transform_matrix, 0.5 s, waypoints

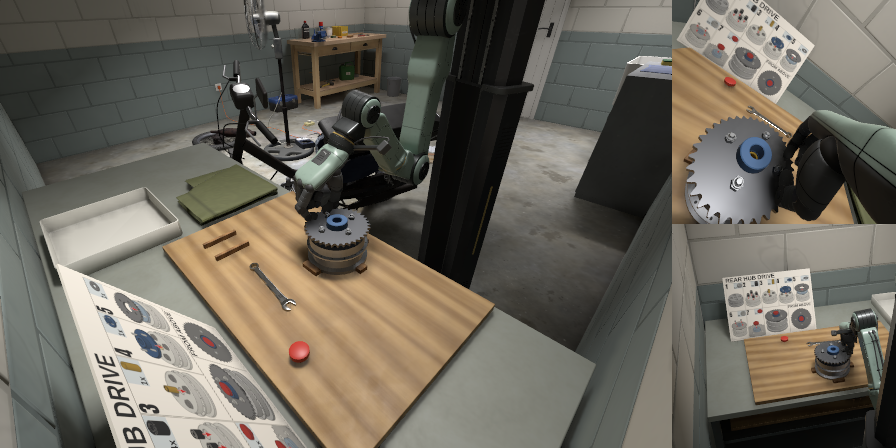R 475 191 110, 5 2 -100, 97 25 6, 7, tips 16 38 128, 24 76 130, 8 53 89, -13 48 79. Base. Camera 667 816 534, -29 -77 -56, -93 36 -2
matrix: -0.252 0.966 0.055 0.475 0.968 0.251 0.016 0.191 0.001 0.057 -0.998 0.110; gripper: 0.007; thumb: 0.016 0.038 0.128; index: 0.024 0.076 0.130; middle: 0.008 0.053 0.089; ring: -0.013 0.048 0.079
base: 0.000 0.000 0.000

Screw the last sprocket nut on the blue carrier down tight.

matrix: -0.253 0.966 0.053 0.465 0.968 0.252 0.017 0.195 0.003 0.056 -0.998 0.110; gripper: 0.008; thumb: 0.027 0.036 0.128; index: 0.023 0.075 0.130
